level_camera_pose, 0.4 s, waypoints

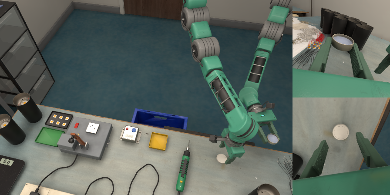R 337 939 403, 0 100 0, -12 0 99, 66. L 506 841 413, 13 0 -99, -99 0 -13, 41. Base. Camera 1751, -1 79 61, 100 1 0
R584735351500600500488500599066 L627710353513500401401500487041 B500500500

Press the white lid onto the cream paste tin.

R585743351500600500488500599058 L627710353513500401401500487033
